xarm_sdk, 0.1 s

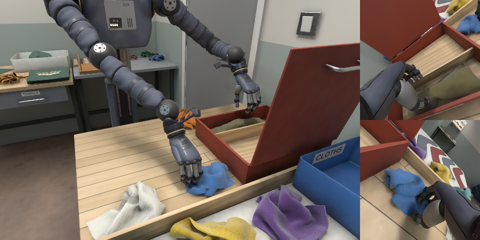R 680 66 816, 5 1 -100, 99 15 6, 25, tips 15 26 124, 21 67 125, 4 66 125, -12 61 122, -27 63 109. L 505 394 927, 0 0 -100, -100 -8 0, 50, tips 15 -14 124, 21 -79 125, 4 -79 125, -13 -79 122, -27 -82 110. Base. Camera 1165 -195 1304, -81 37 -46, 41 91 1
right.set_servo_cartesian([679.9, 65.8, 816.1, 176.8, -0.1, 98.6])
right.set_gripper_position(222)
right.move_thumb(15.1, 26.4, 123.7)
right.move_index(20.6, 66.9, 125.0)
right.move_middle(4.3, 66.0, 124.7)
right.move_ring(-12.4, 61.1, 121.5)
right.move_little(-27.4, 63.1, 109.1)
left.set_servo_cartesian([505.0, 393.8, 927.5, 179.9, 0.0, -85.7])
left.set_gripper_position(442)
left.move_thumb(14.8, -14.4, 124.4)
left.move_index(21.2, -79.3, 125.2)
left.move_middle(4.2, -79.3, 124.9)
left.move_ring(-13.0, -79.5, 121.7)
left.move_little(-27.0, -81.8, 109.5)
base.move(0.0, 0.0, 0.0)

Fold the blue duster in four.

right.set_servo_cartesian([675.3, 64.7, 812.8, 175.5, 0.0, 98.6])
right.set_gripper_position(226)
right.move_thumb(15.3, 25.8, 124.0)
right.move_index(20.6, 67.0, 125.0)
right.move_middle(4.3, 65.9, 124.7)
right.move_ring(-12.4, 61.0, 121.5)
right.move_little(-27.3, 63.0, 109.1)
left.set_servo_cartesian([505.3, 394.0, 927.1, 179.8, 0.0, -85.7])
left.set_gripper_position(443)
left.move_thumb(14.9, -14.1, 124.4)
left.move_index(21.2, -79.4, 125.2)
left.move_middle(4.2, -79.4, 124.9)
left.move_ring(-12.9, -79.6, 121.7)
left.move_little(-27.0, -81.9, 109.5)
